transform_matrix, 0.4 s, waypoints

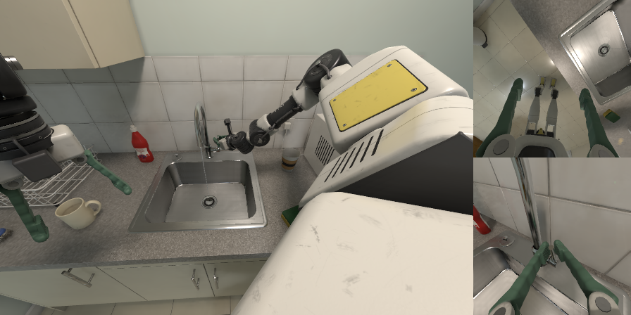R 739 -544 132, 90 -20 -39, -16 -98 14, 10. L 514 -3 308, 0 0 -100, 0 -100 0, 124. Camera 163 -64 585, 53 -58 -62, -74 -67 0
right matrix: 0.413 -0.159 0.897 0.739 0.066 -0.977 -0.203 -0.544 0.908 0.144 -0.393 0.132; gripper: 0.010
left matrix: 1.000 -0.003 -0.002 0.514 -0.003 -1.000 0.002 -0.003 -0.002 -0.002 -1.000 0.308; gripper: 0.124

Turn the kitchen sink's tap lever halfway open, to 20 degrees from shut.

right matrix: 0.397 -0.153 0.905 0.735 0.090 -0.975 -0.204 -0.539 0.913 0.162 -0.374 0.129; gripper: 0.000
left matrix: 1.000 -0.003 -0.002 0.514 -0.003 -1.000 0.001 -0.002 -0.002 -0.001 -1.000 0.308
